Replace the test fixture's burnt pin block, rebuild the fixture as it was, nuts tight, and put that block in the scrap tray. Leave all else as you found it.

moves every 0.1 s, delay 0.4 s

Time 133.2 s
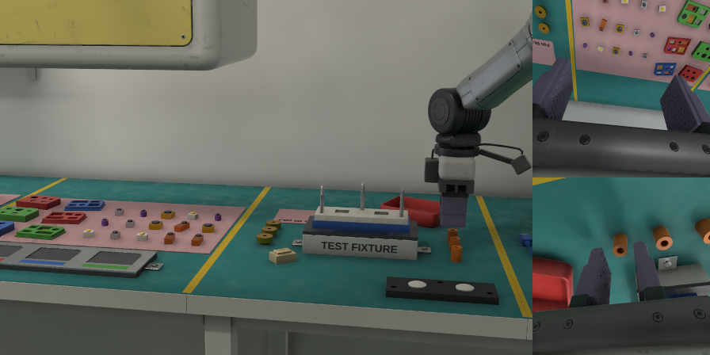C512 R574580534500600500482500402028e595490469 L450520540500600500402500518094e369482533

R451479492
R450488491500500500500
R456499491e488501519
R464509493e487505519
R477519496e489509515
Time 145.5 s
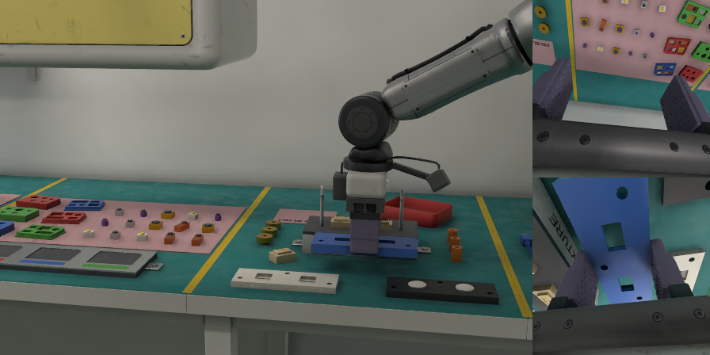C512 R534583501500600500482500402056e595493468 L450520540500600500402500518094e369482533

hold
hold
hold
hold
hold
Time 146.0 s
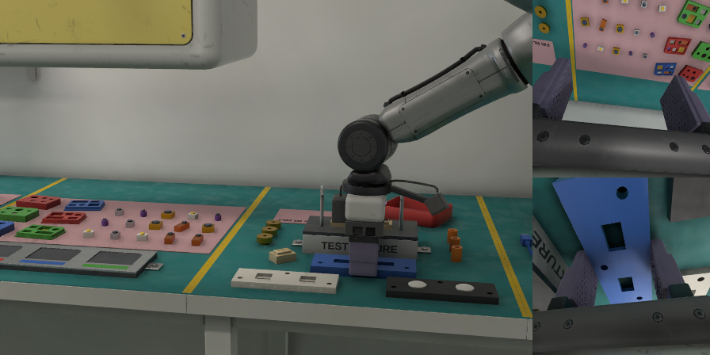C512 R534589500500600500482500402056e594496469 L450520540500600500402500518094e369482533

hold
R500493500
R500485501
R502473503
R503463506500500500468
R506458515
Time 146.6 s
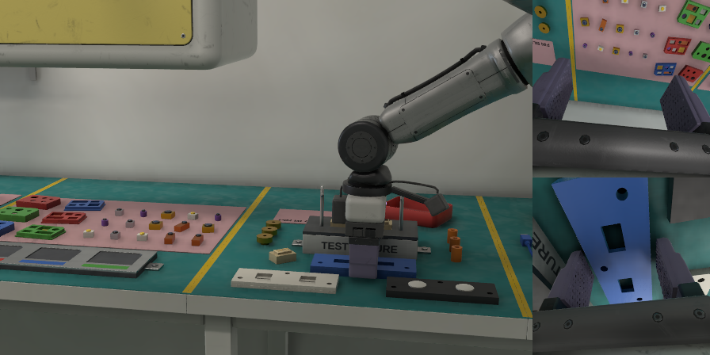C512 R534590500500600500482500402067e594496469 L450520540500600500402500518094e369482533

R509457525e504473502
R512461533
R514466537
R513475536
R512484533
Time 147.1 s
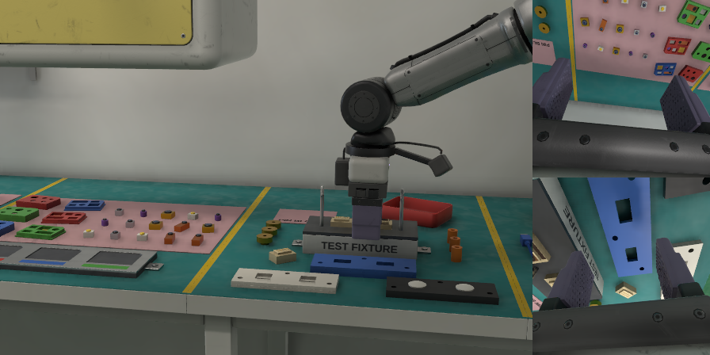C512 R536574504500600500482500402067e597488467 L450520540500600500402500518094e369482533

R508495523
R504505512
R502517504
R501526501
R500531499e494512507
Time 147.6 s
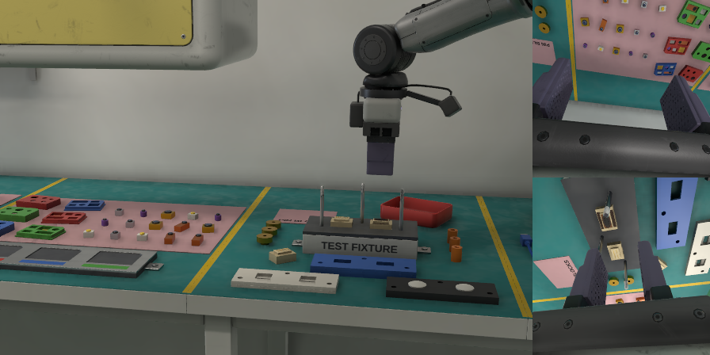C512 R543557522500600500482500402035e597478470 L450520540500600500402500518094e369482533

R499531500
R500526500
R500518500
R500509500
hold
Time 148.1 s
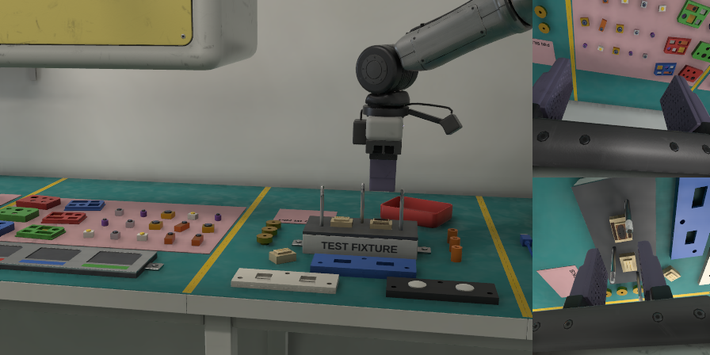C512 R544567525500600500482500402035e594483473 L450520540500600500402500518094e369482533

hold
hold
R501503500
R501507500
R500510499
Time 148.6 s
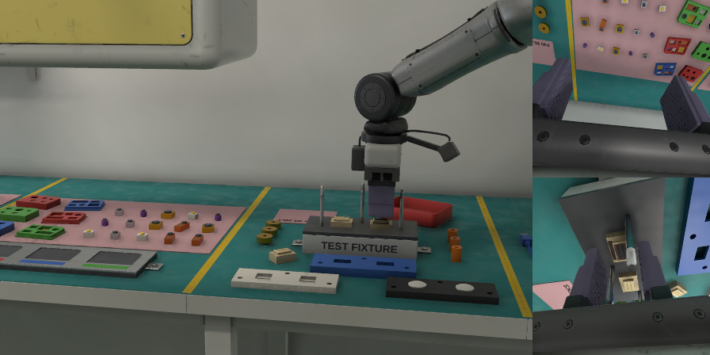C512 R544576525500600500482500402035e592487475 L450520540500600500402500518094e369482533

R499511499
R500509500
R500505500
hold
hold
R500500500500499500465
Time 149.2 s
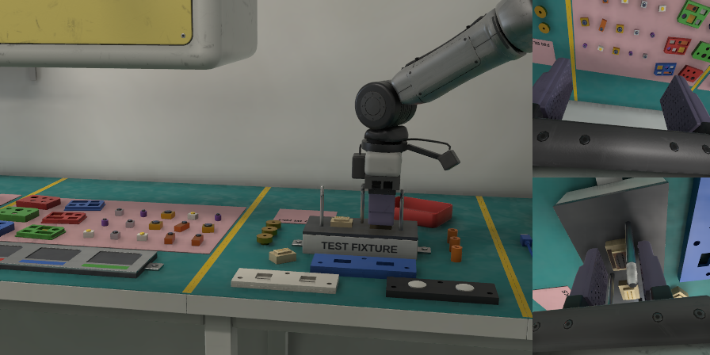C512 R544580525500600500482500402035e592489475 L450520540500600500402500518094e369482533

hold
hold
hold
hold
hold
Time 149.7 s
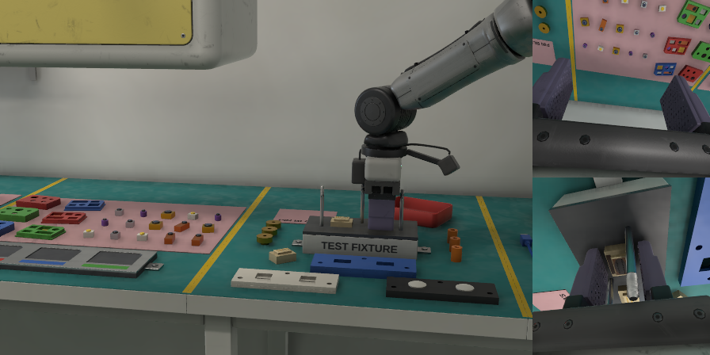C512 R544581525500600500483500402030e591490476 L450520540500600500402500518094e369482533

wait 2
R500495500
R500488500
R500483500
R500480500
R500479500
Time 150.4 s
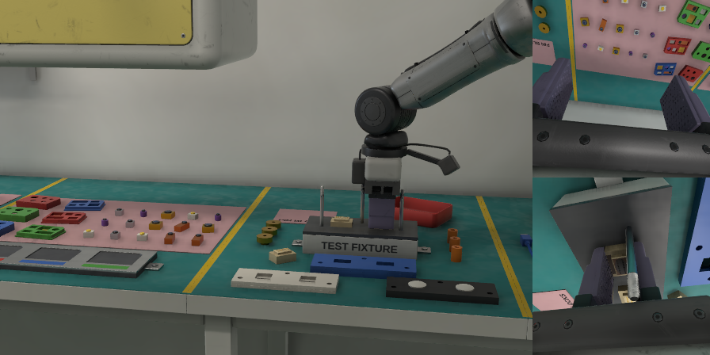C512 R544581525500600500483500401023e591490476 L450520540500600500402500518094e369482533

R500479500e503486499
R500480500
R500479501
R501482501
R502486503
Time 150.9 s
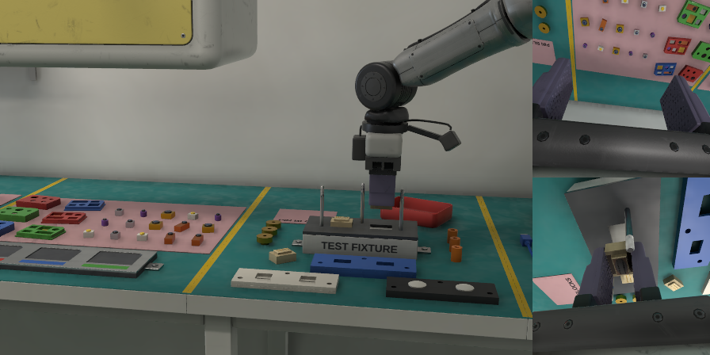C512 R544569525500600500483500401023e594484474 L450520540500600500402500518094e369482533

R506492512500499500500
R512498522500497500500
R517505533500494500500
R521511540500492500500
R522515543500490500500
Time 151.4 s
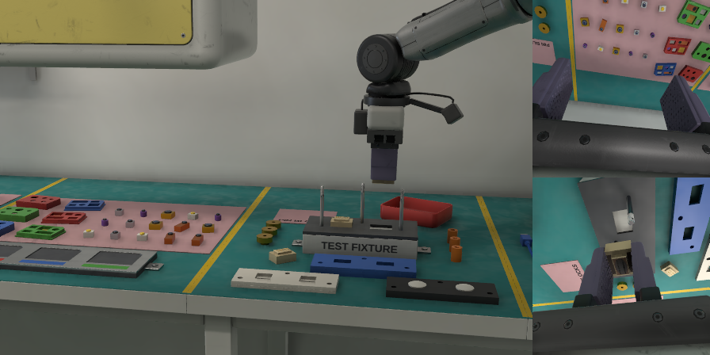C512 R545561527500600500483500401023e595480472 L450520540500600500402500518094e369482533

R523517543501489500500e481510523
R523519542501488499500
R523520542501488499500
R520521538500491500500
R517522532500494500500
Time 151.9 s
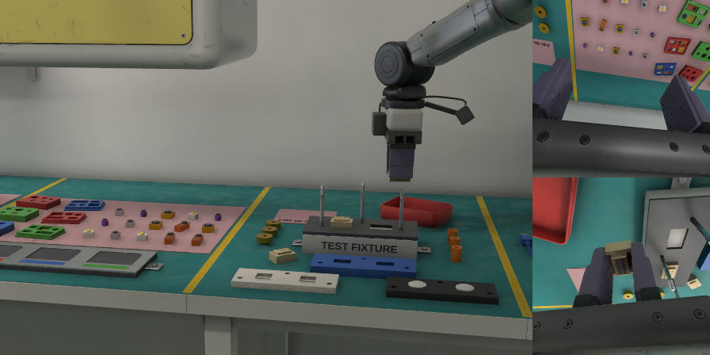C512 R555566546499600499497499400023e590483480 L450520540500600500402500518094e369482533

R512518521501496499500
R507513511
R503507504501499499500
hold
R500501500
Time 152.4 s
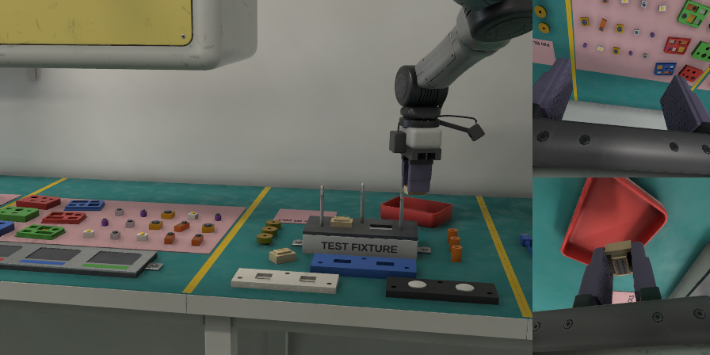C512 R566577566499600499514499401023e575493493 L450520540500600500402500518094e369482533

hold
R500501500
R500506501
R500512501
R499516501
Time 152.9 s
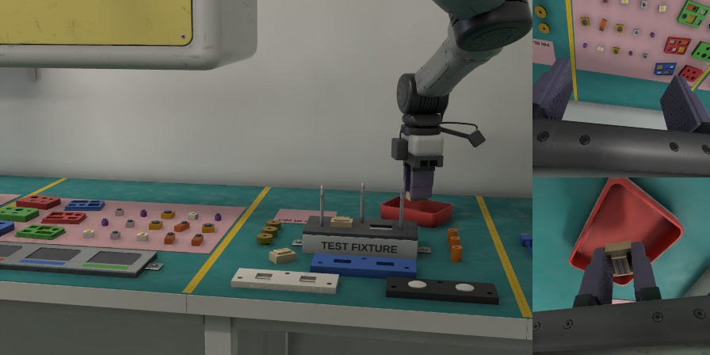C512 R567580568500600500515500401023e571496495 L450520540500600500402500518094e369482533

R500517500
R500513500
R500508500500500500512
hold
hold
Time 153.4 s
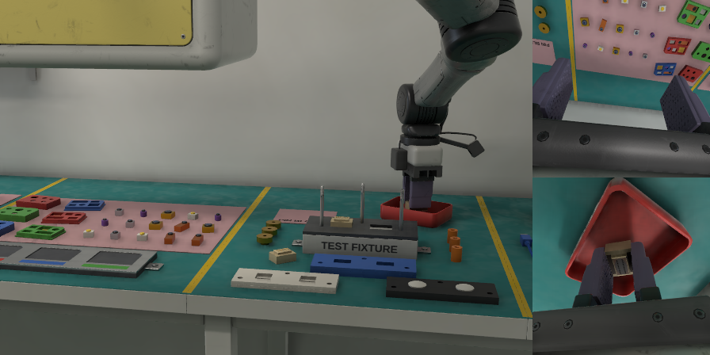C512 R567585568500600500515500401023e568500496 L450520540500600500402500518094e369482533

hold
hold
hold
hold
hold
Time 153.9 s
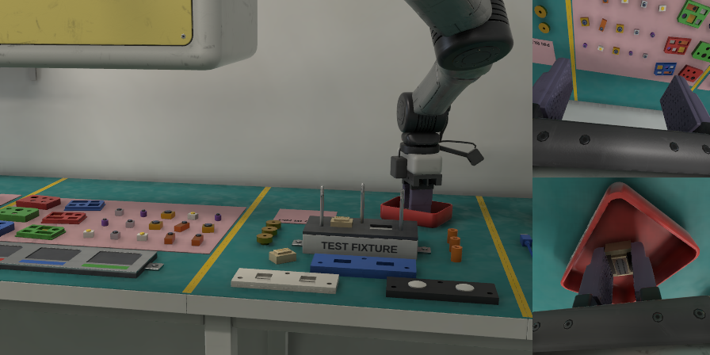C512 R567588568500600500515500401025e566503496 L450520540500600500402500518094e369482533

R500493500
R500485500e508486500
R501476501
R500470500
R496472496
R490476490
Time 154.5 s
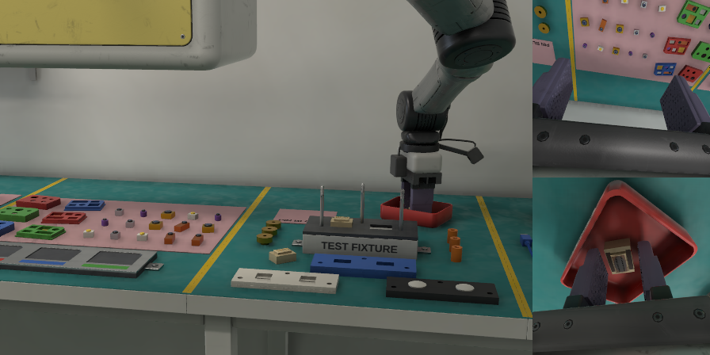C512 R567585568500600500515500401035e568500496 L450520540500600500402500518094e369482533

R479477481499498501500
R470476473500497501500
R465478468500496500500e520477486
R463481465499495500500e515480489
R461484465499494500500e510485492
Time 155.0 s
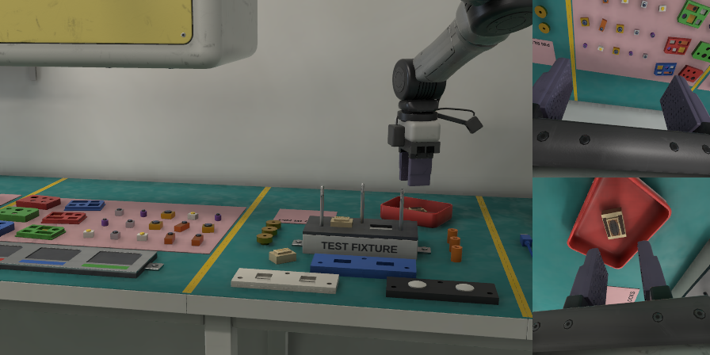C512 R562570564500600500516500401035e578489492 L450520540500600500402500518094e369482533

R460486464500494500500
R459490463500494501500
R460493462499493501500
R459497463499493500500
R459502463499493500500e494500507
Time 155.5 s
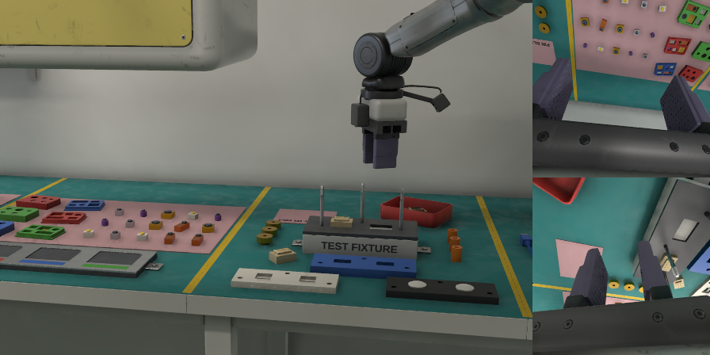C512 R542560545501600501526500403035e586479485 L450520540500600500402500518094e369482533

R459509463499493500500
R461515465500494500500
R465524468500495501500
R470533472500495501500
R479540480499496500500
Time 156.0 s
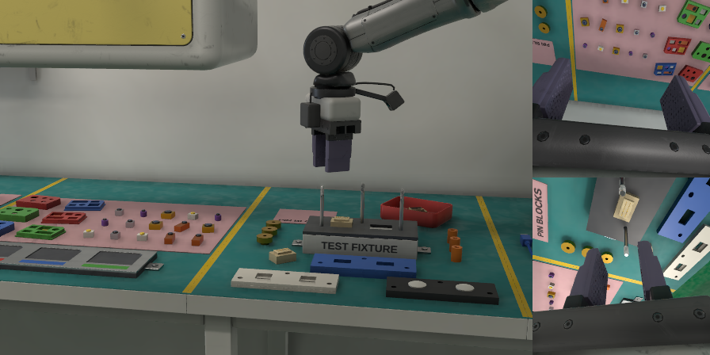C512 R520560525500600500538500407035e584480487 L450520540500600500402500518094e369482533

R487541488499497500500
R493532494500498500500
R498521498
R501510500
hold
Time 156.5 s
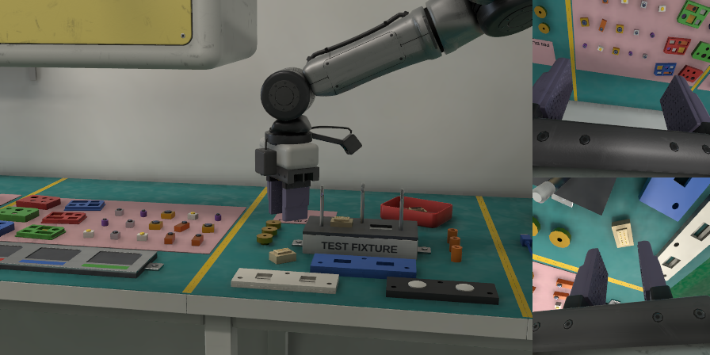C512 R506578512500600499545500411035e575494492 L450520540500600500402500518094e369482533

hold
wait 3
R499504501e498500502
R499508501e496501503
R499509501
R500510500
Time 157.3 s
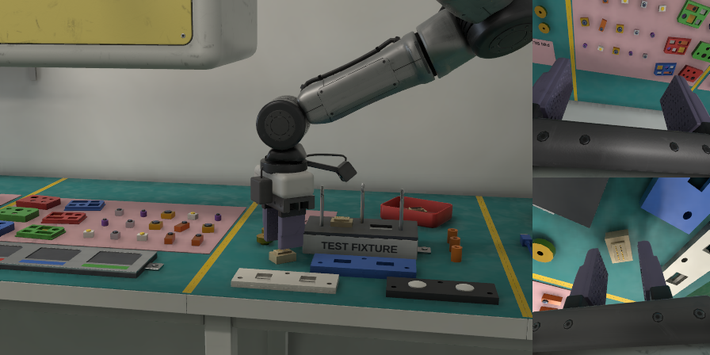C512 R505584511500600500546500411035e574498492 L450520540500600500402500518094e369482533

R500508500
R500505500
hold
hold
R500500500500500500465
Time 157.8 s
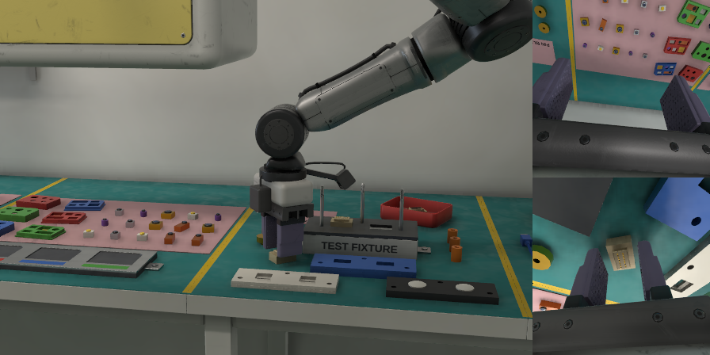C512 R505588512500600500546500411035e572499493 L450520540500600500402500518094e369482533

hold
hold
hold
hold
hold
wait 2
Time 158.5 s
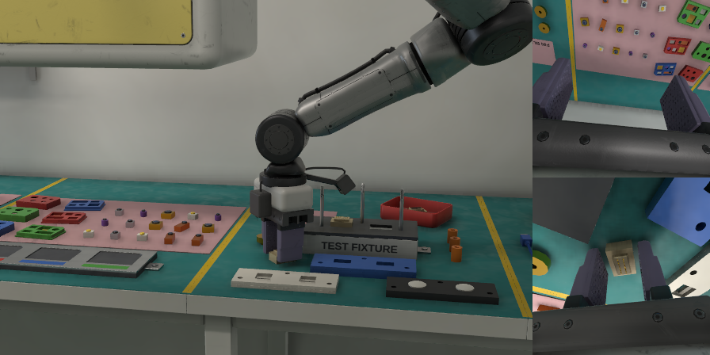C512 R505589512500600500546500411031e572500493 L450520540500600500402500518094e369482533

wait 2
R500493500
R501485500
R503476501500501500500
R507470503500504500500
R517465506500510500500
R528463510500515500500
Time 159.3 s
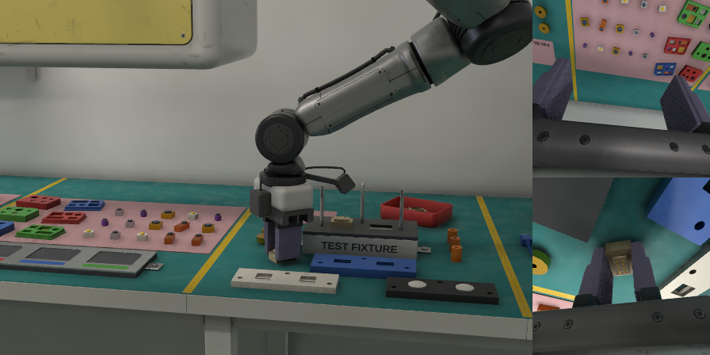C512 R505587512500600500546500411023e573498493 L450520540500600500402500518094e369482533

R536465513500520500500
R540469514500523500500
R543473515500524500500e524479475
R544476516500524500500
R543481515500520500500
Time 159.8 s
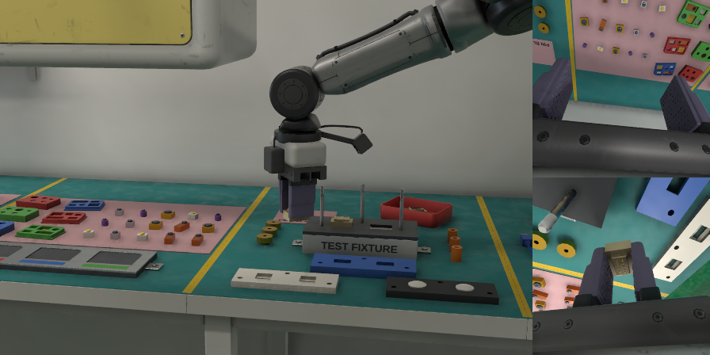C512 R512571514500600500533500406023e581489488 L450520540500600500402500518094e369482533

R539487514499515500500
R528495510500509500500
R517503507500504499500
R507514503
R501523501500500500500
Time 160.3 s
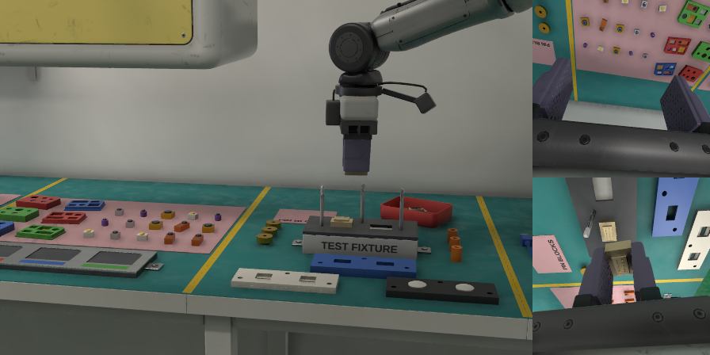C512 R535557523500600500491500400023e594479474 L450520540500600500402500518094e369482533

R500529500
R500532499e494512507
R500531499
R500528500
R500521500
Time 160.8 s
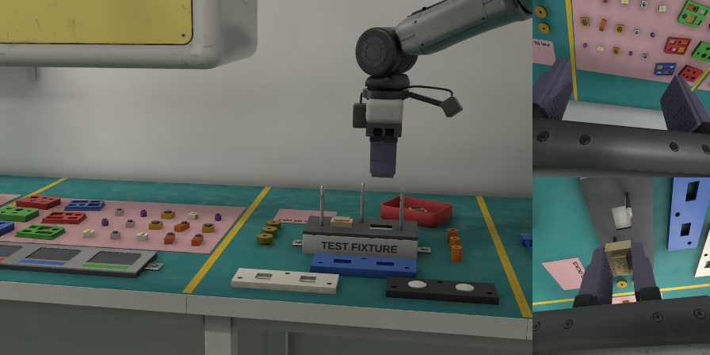C512 R544561526500600500482500402023e595481472 L450520540500600500402500518094e369482533

R499513500
R500507500
R500504500
R500502500
hold
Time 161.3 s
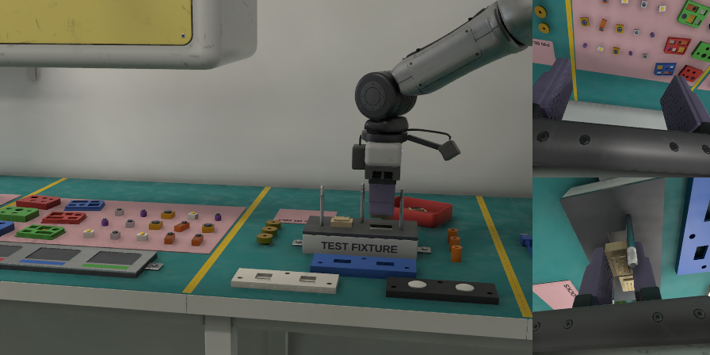C512 R544577526500600500482500402023e592488475 L450520540500600500402500518094e369482533

hold
R500501500
R500502499
R500503499
R500503500
R500503501
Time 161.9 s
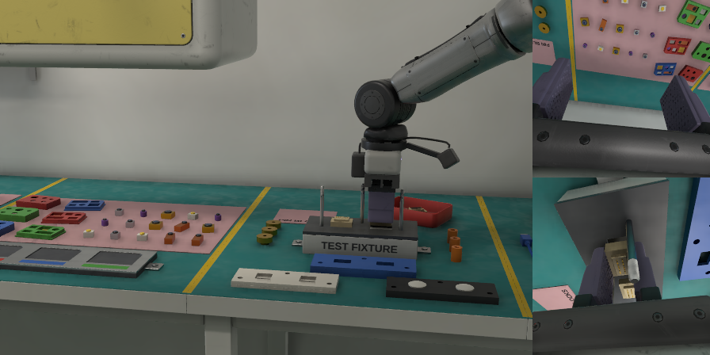C512 R544578526500600500482500402023e592489475 L450520540500600500402500518094e369482533

R500503500
R500503500
R500503500
hold
hold
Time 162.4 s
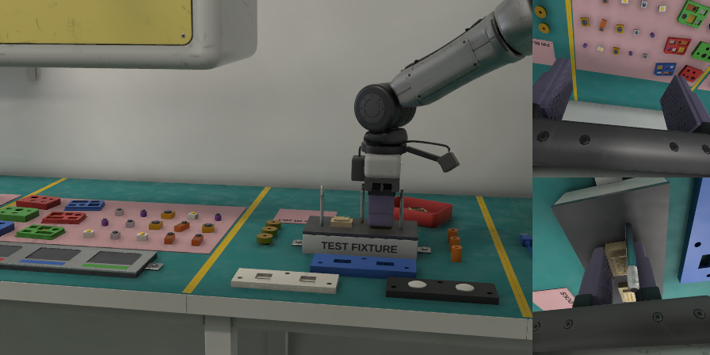C512 R544580525500600500482500402023e591490475 L450520540500600500402500518094e369482533

R500500500500500500512
hold
hold
hold
hold
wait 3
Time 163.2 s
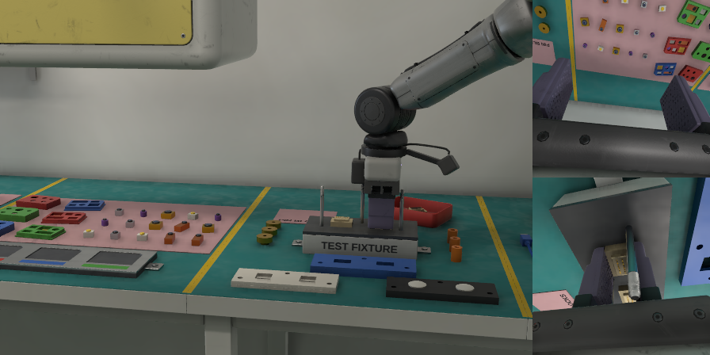C512 R544581525500600500482500402023e591490476 L450520540500600500402500518094e369482533

R500494500
R500486500
R500477500
R500472500
R501470500
R500469500e506483495
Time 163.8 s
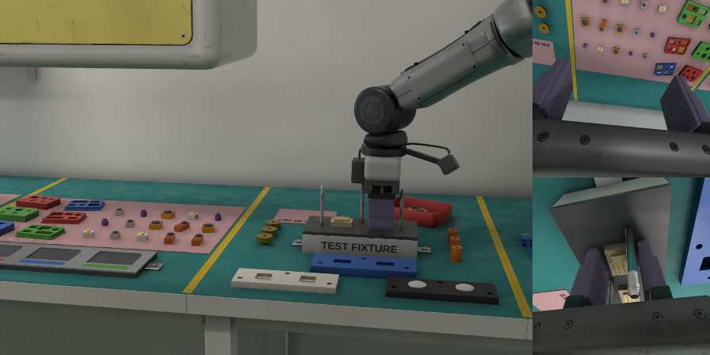C512 R544579525500600500482500402035e592489475 L450520540500600500402500518094e369482533

R499470497e506483494
R497473492500500500532e506485493
R494482485
R491495477
R488509470
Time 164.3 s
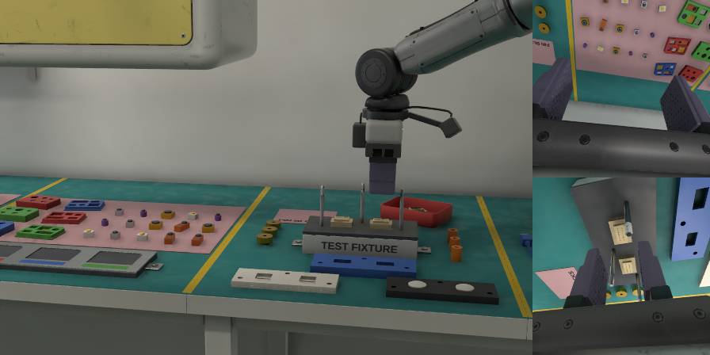C512 R544565525500600500482500402035e595482472 L450520540500600500402500518094e369482533

R486522466
R486532467
R488538470
R491540477
R494539485e493520505
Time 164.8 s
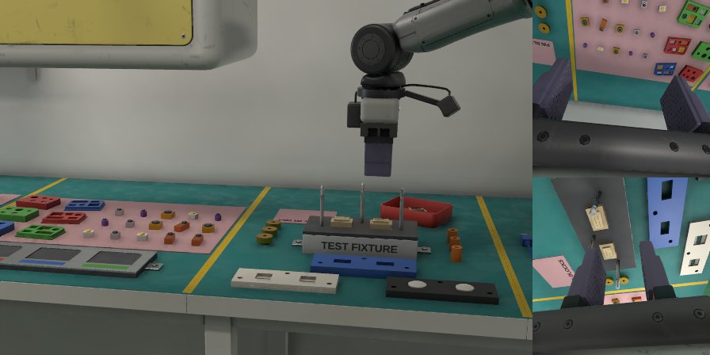C512 R540559515500600500482500402043e598479468 L450520540500600500402500518094e369482533

R497529492
R499518497
R501508499
R501502500
hold
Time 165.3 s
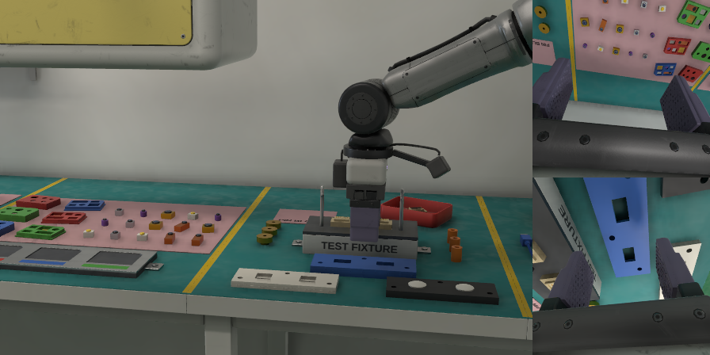C512 R534580501500600500482500402067e595492468 L450520540500600500402500518094e369482533

hold
hold
R500504500
R500508500
R499510500
R500510500
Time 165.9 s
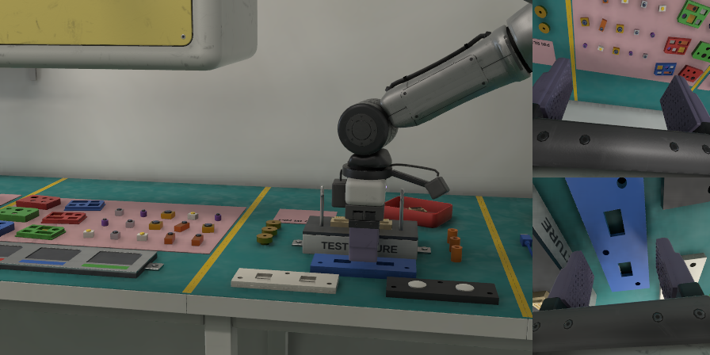C512 R534584500500600500482500402067e595493468 L450520540500600500402500518094e369482533

R500508501
R500506500
hold
hold
R500500500500500500460
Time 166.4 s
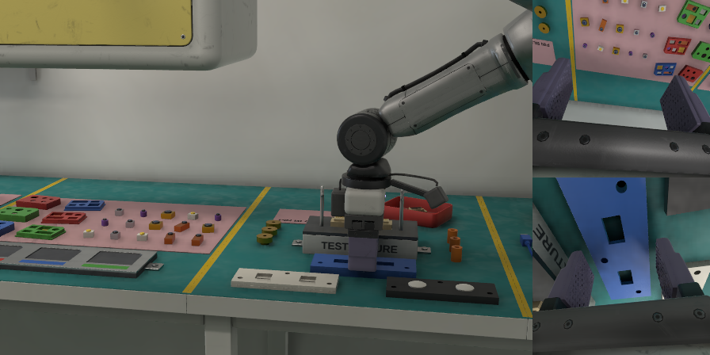C512 R534588500500600500482500402067e594496469 L450520540500600500402500518094e369482533

R500500501500500500460
R500500500500500500460
R500499500500500500460
R500499500500500500490
R500499500500500500490
